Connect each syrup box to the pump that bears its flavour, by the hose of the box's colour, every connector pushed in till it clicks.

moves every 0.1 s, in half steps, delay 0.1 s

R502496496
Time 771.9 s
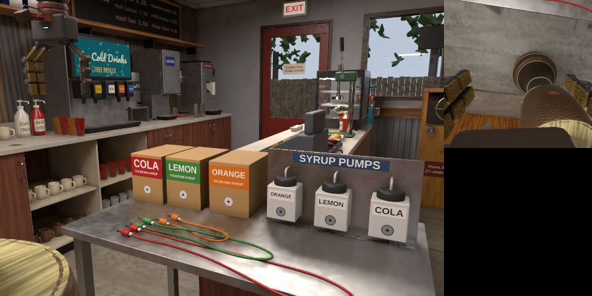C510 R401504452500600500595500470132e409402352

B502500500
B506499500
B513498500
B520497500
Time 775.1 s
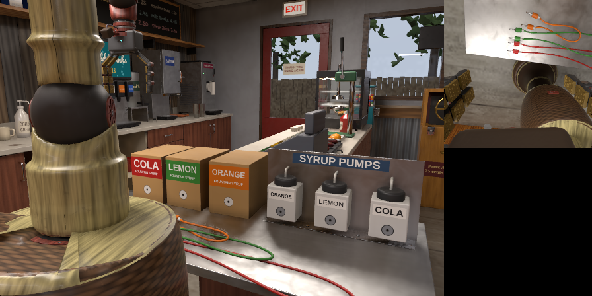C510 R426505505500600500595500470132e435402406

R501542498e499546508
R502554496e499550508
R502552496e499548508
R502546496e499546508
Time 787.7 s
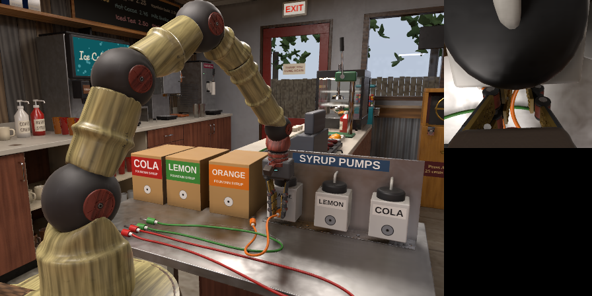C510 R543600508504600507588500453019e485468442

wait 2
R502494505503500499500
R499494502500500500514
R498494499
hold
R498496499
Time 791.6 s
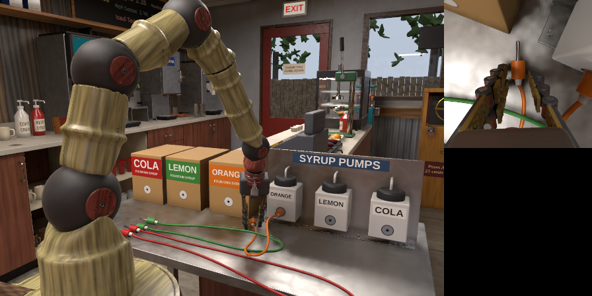C510 R523610513500595530600500497032e478466437

hold
hold
Re510502511
hold
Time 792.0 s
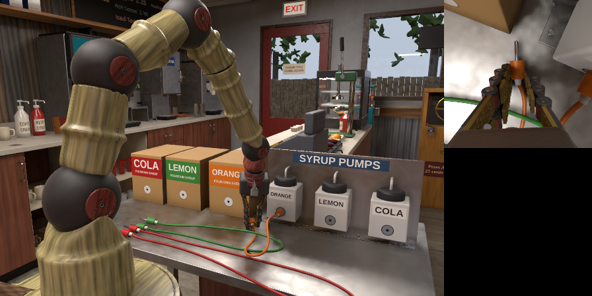C510 R522610513500595530600501497021e478466438

hold
hold
hold
hold
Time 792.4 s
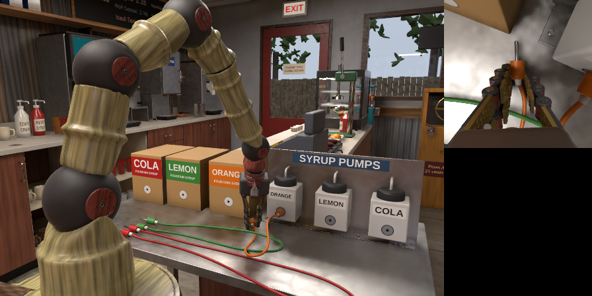C510 R522610513500595530600501497020e478466438

R501480498
R499462493
R490458469498498499500
R472476444496502500500
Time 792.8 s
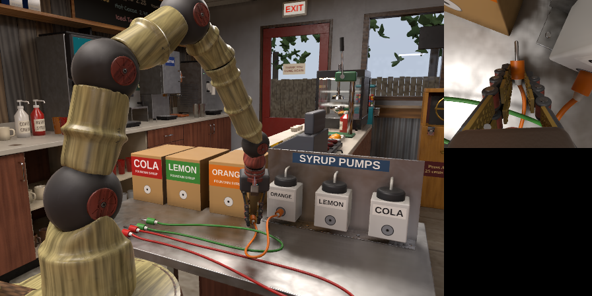C510 R523606512501595530600500497020e477464436

R448490449495520502500
R427498472495542502500
R416498493495554502500
R418496503495552502500
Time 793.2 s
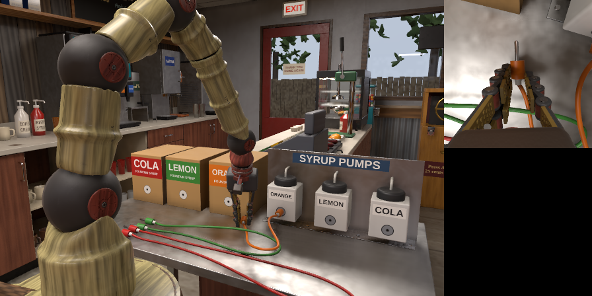C510 R512605504505596527598500479020e470458431

R423492505497550503500
R431480517496540505500
R439458539496522505500
R455446557494502504500
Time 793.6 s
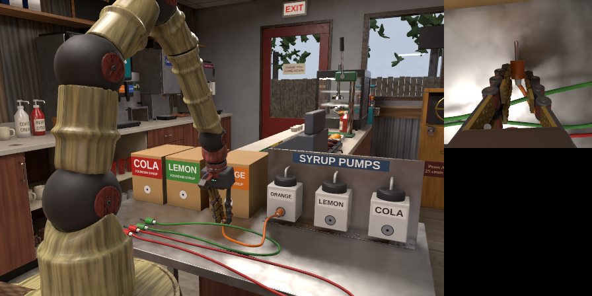C510 R497603507512597521587500451020e460454433

R472452564496490505500
R489480554497488503500
R504508541499492502500
R511524529
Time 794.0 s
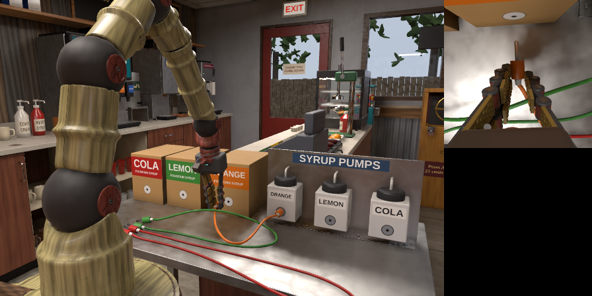C510 R492596518509598518590500456020e457454436

R514516524
R512502518
hold
hold
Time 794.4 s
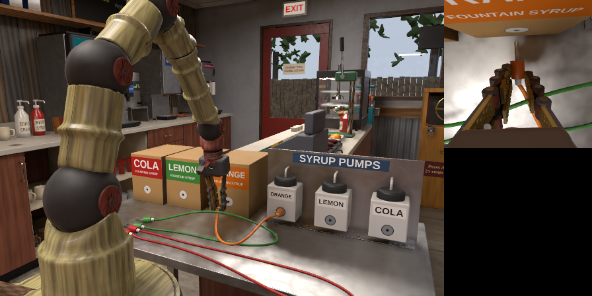C510 R494599523509598519590500457020e459457441

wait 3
R501498498
hold
hold
R501496498
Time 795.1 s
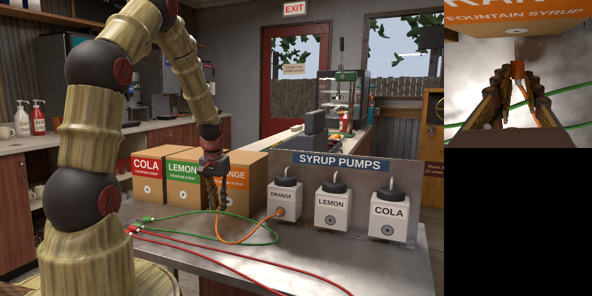C510 R494599523509598519590500457020e459457442

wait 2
R504496502
R505494504
R506494507
R505494509
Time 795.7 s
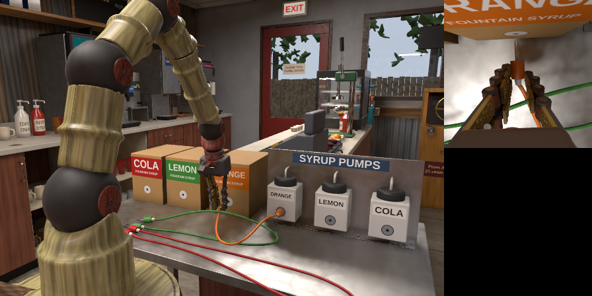C510 R495599524509598519590500457020e460458442

R507496510
R508496512
R507496514
R511494520503500499500
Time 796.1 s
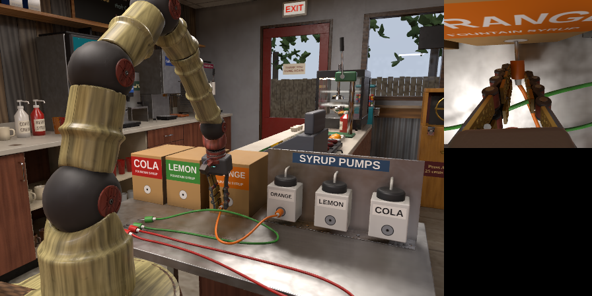C510 R496599526509598519590500457020e460458443

R526490551506500496500
R539484579511500496500
R536482573511502496500
hold
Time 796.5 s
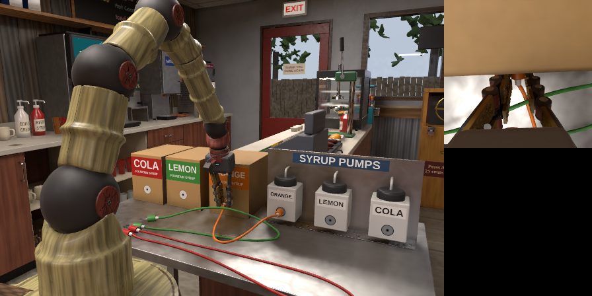C510 R499599533508598518590500457020e462462448

R517484531511502494500
R510488517
R509488515509502495500
hold
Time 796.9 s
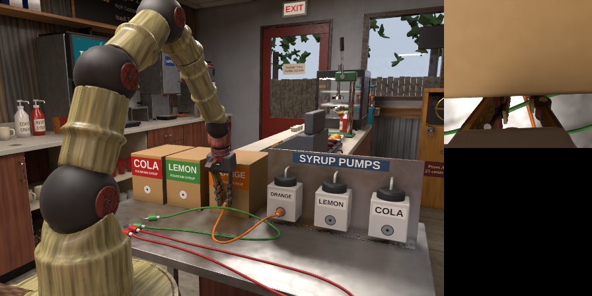C510 R500599534508598519590500457020e463463449

hold
R505490509505502498500
R502494501502500501513
R503494499
hold
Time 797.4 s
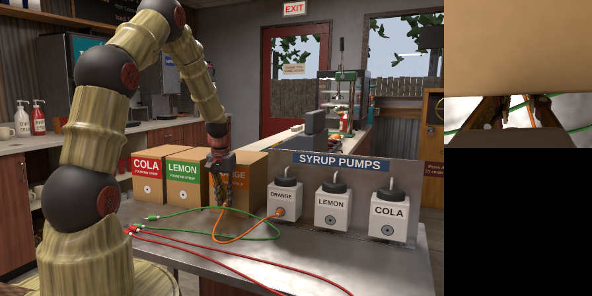C510 R500599534508598518590500457020e463462449

hold
hold
hold
hold
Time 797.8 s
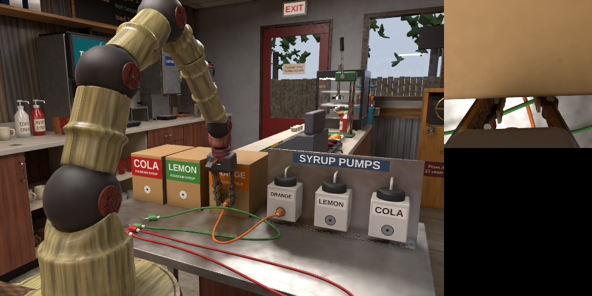C510 R500599534508598519590501457033e463462448

R499496497500500500500
hold
hold
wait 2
R494476489
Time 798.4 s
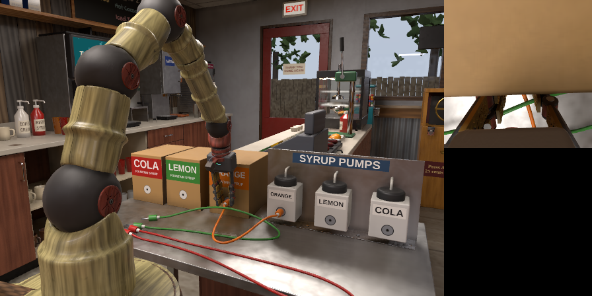C510 R500599534508598519590501457033e463462448

R487456479500498500500
R469436471500486500500
R450440469497468501500
R425462477496442500500
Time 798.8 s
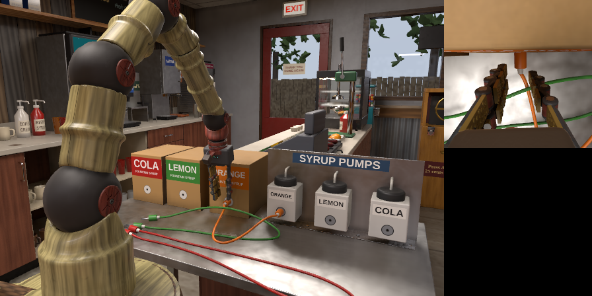C510 R496590530507598519593501463033e460457442

R406494489494422499500
R395512495493410501500
R393514499493406501500
R394512497494406499500
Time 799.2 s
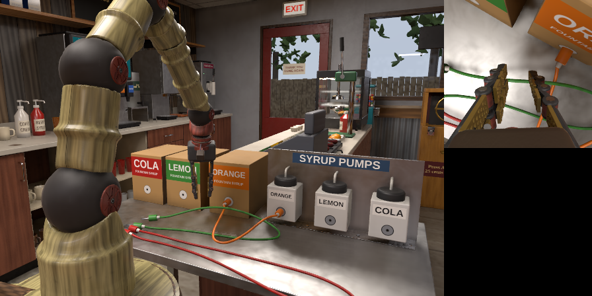C510 R480589528499599517600499507033e454454439

R392514496495406498500
R395512495496406498500
R397512496496406498500
R401512496496410498500
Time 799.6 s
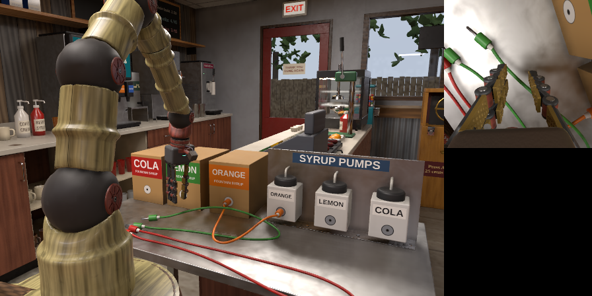C510 R456592528492599509570499572033e448455442

R409514497497418497500
R434524497499440497500
R458536497500462500500
R482538496500482500500
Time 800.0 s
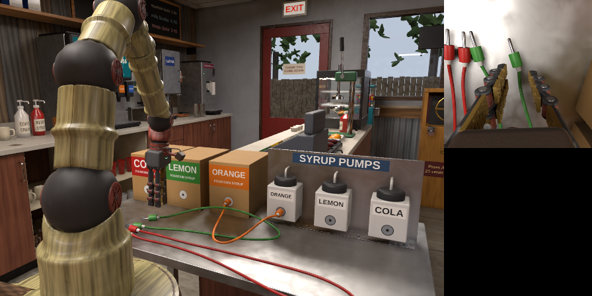C510 R439597528492600502526500596033e441457446

R495530498
R501514498
hold
hold
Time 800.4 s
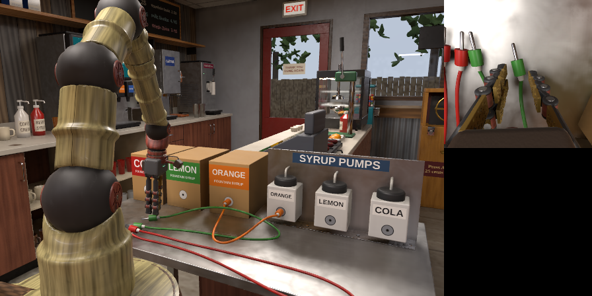C510 R438602528492600502521500598033e440460450

hold
hold
R503504499500490496500
R503512499499480488500
R502518501498474484500
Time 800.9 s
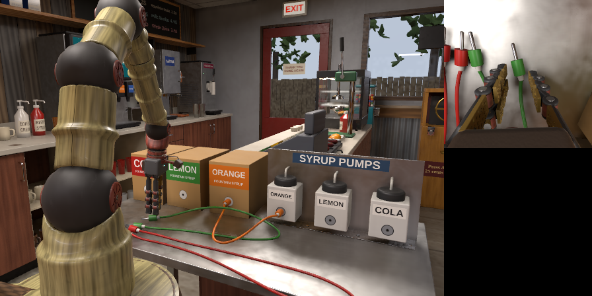C510 R438603528493600502520500598033e439461450

R502520501498476484500
R503522499499482488500
R503526497499490493500
R501524498
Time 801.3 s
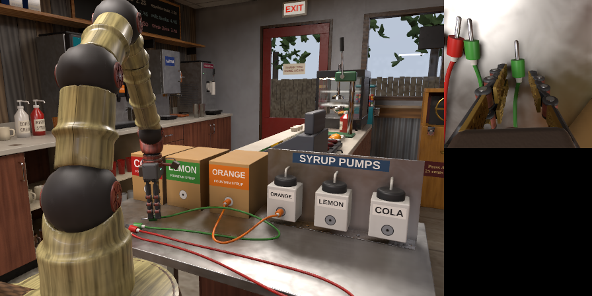C510 R438607528503600500504500600033e436463454

R501520498
R501510498
R502502496
R502502496502500501467
